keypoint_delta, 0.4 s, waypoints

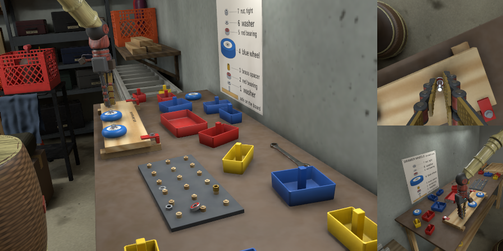R -345 321 1354, 0 100 0, 11 0 99, 13. Base. Camera 387, -2 31 95, 100 7 0

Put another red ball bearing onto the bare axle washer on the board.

R503475497498501495500501506 B500500500
